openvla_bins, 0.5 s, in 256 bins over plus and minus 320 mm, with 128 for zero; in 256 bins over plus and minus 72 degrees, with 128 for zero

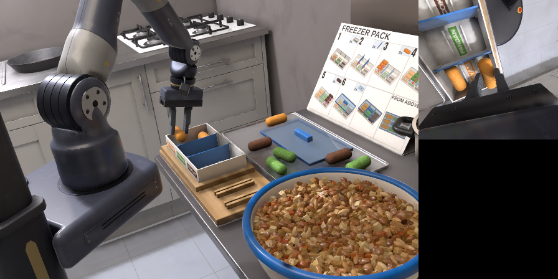R -86 -28 1233, -10 94 33, -91 5 -40, 29. Base. Camera 1347, -14 -89 -43

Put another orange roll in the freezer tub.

130 140 134 128 128 128 102 128 128 128
